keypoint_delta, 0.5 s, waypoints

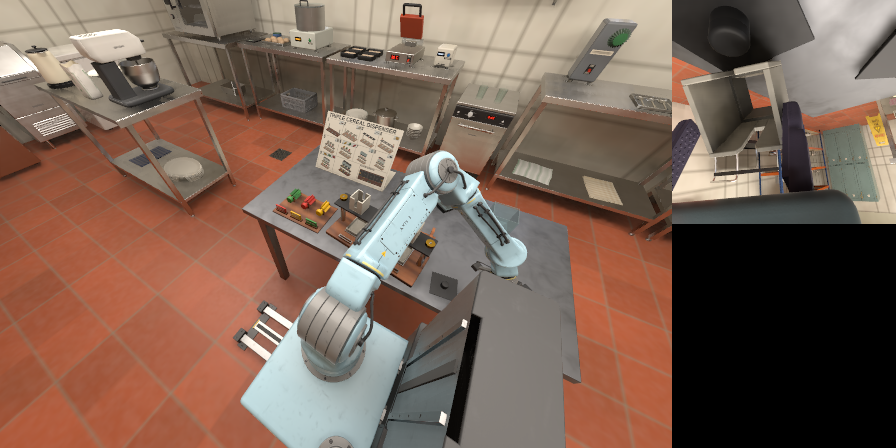R 528 702 274, 26 87 -41, 82 2 57, 72. Base. Camera 778, 0 76 65, 100 0 0

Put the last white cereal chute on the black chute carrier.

R501499500542502530454501470 B500500500
